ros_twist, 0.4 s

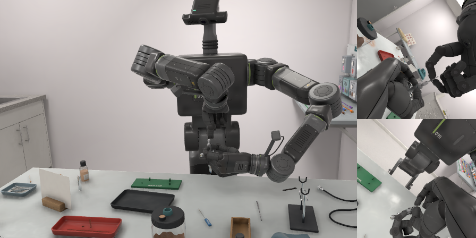R 441 -28 209, -9 0 -100, -100 3 9, 0, tips 17 37 107, 19 54 108, 6 43 74, -10 40 66, -21 39 59. L 437 -39 177, -65 -73 21, -75 67 2, 0, tips 18 -36 106, 19 -55 108, 7 -45 62, -11 -43 55, -23 -42 51. Base. Camera 1377 -72 502, -97 -5 -24, -4 100 -4

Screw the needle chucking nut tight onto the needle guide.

right_twist: {linear: {x: 0.006, y: -0.003, z: -0.002}, angular: {x: -0.04, y: -0.01, z: -1.28}}
right_gripper: {position: 0.000}
right_thumb: {thumb_x: 0.002, thumb_y: 0.007, thumb_z: -0.007}
right_index: {index_x: 0.003, index_y: -0.005, index_z: -0.006}
right_middle: {middle_x: 0.000, middle_y: -0.001, middle_z: -0.007}
right_ring: {ring_x: 0.000, ring_y: 0.000, ring_z: -0.006}
right_little: {little_x: 0.000, little_y: -0.001, little_z: -0.007}
left_twist: {linear: {x: 0.001, y: -0.002, z: 0.000}, angular: {x: 0.00, y: 0.00, z: 0.00}}
left_gripper: {position: 0.000}
left_thumb: {thumb_x: 0.000, thumb_y: 0.000, thumb_z: 0.000}
left_index: {index_x: 0.000, index_y: 0.000, index_z: 0.000}
left_middle: {middle_x: 0.000, middle_y: 0.000, middle_z: 0.000}
left_ring: {ring_x: 0.000, ring_y: 0.000, ring_z: 0.000}
left_little: {little_x: 0.000, little_y: 0.000, little_z: 0.000}
cmd_vel: {linear: {x: 0.000, y: 0.000}, angular: {z: 0.000}}
